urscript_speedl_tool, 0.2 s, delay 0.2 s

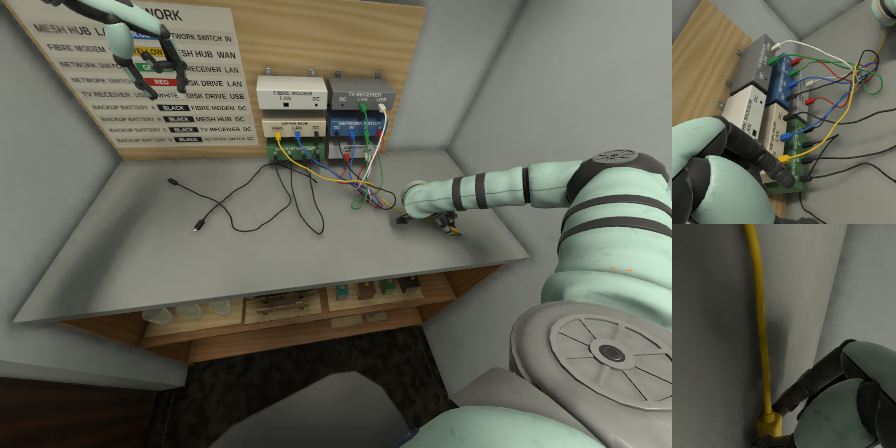R 379 486 399, 63 68 -37, 51 0 86, 8, tips 12 24 105, 13 53 106, 5 36 63. L -244 155 370, -1 100 0, -69 0 -72, 16, tips 13 -19 104, 13 -59 105, 5 -36 62. Base. Head -25 40. Camera 497, 6 78 63, 100 -8 0

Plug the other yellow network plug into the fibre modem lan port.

speedl(in_tool([-0.023, -0.003, -0.020, 0.00, 0.00, 0.00]), a=5) # right
rq_move(255) # right
set_thumb([0.000, 0.000, 0.000]) # right
set_index([0.001, -0.007, 0.000]) # right
set_middle([0.000, 0.000, 0.000]) # right
speedl(in_tool([-0.005, 0.004, -0.024, 0.00, -0.09, -0.04]), a=5) # left
rq_move(204) # left
set_thumb([0.000, 0.000, 0.000]) # left
set_index([0.000, 0.000, 0.000]) # left
set_middle([0.000, 0.000, 0.000]) # left
set_base([0.000, 0.000, 0.00])
set_head([0.00, 0.00])
